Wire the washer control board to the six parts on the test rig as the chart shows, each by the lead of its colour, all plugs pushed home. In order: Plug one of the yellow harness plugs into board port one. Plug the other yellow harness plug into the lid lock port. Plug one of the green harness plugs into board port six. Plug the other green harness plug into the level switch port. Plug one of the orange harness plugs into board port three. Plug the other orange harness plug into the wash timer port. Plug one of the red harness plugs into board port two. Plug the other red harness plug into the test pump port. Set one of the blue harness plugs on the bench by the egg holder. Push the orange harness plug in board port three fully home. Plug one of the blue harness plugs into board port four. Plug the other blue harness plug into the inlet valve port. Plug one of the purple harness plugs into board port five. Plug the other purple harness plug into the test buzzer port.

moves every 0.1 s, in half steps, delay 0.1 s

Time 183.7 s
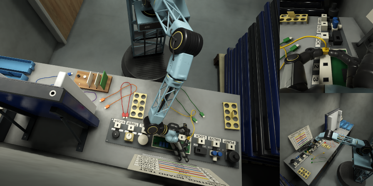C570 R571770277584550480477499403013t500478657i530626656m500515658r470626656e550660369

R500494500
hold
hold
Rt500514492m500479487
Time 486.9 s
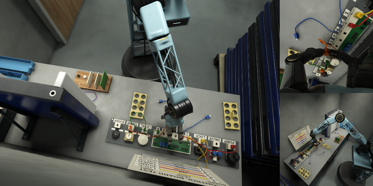C570 R539749300494600500525501403013t500480657i530626655m500516660r470626655e506614387

R500496498495436510500
R500496498493436509500
R500496496493438505500
R501498494498438502500e462504502
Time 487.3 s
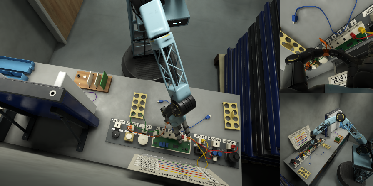C570 R539748300490599493565501424013t500480657i530626655m500516660r470626655e505613388

R499496490504438496500
R501498486511438495500
R504500482515440493500
R504500480517440494500
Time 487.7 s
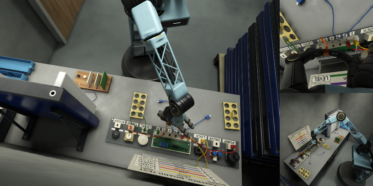C570 R539748298494599491591502459013t500480657i530626655m500516660r470626655e497616387

R502500480519438496500
R504500482518438498500
R508502483520438500500
R506502482520438504500
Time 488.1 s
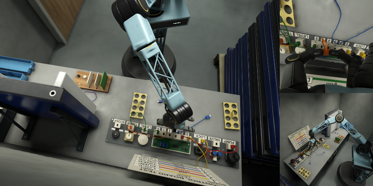C570 R540748294498600502600502501013t500480657i530626655m500516660r470626655e490626382

R506502480518438506500
R508502481517440508500e532556465
R508502483517440510500e539554468
R508502481519440514500e555552469
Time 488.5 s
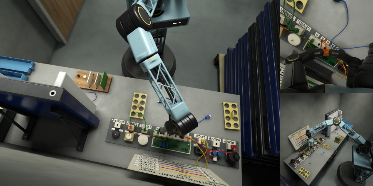C570 R541748291492599514590501543013t500480657i530626655m500516660r470626655e493638375

R510502481518442520500e573550469
R510502477520444526500
R511504475521448532500
R511506473521450536500
